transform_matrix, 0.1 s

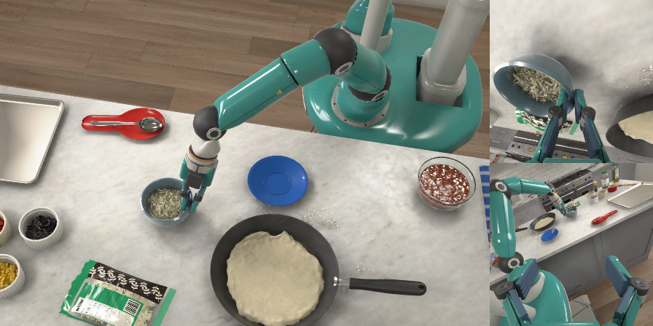R 346 -102 295, 20 93 -31, 91 -29 -28, 96. L 435 601 64, 17 29 -94, -99 7 -15, 9. Camera 214 1293 1249, 8 -57 -82, -98 -17 2
right matrix: 0.354 0.914 0.199 0.346 0.228 -0.290 0.929 -0.102 0.907 -0.284 -0.311 0.295; gripper: 0.096
left matrix: -0.022 -0.985 0.169 0.435 -0.953 0.072 0.294 0.601 -0.302 -0.155 -0.941 0.064; gripper: 0.009

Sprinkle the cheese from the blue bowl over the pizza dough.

right matrix: 0.353 0.914 0.199 0.345 0.227 -0.290 0.930 -0.103 0.908 -0.283 -0.310 0.295
left matrix: -0.101 -0.979 0.178 0.409 -0.952 0.147 0.268 0.615 -0.288 -0.142 -0.947 0.106; gripper: 0.000
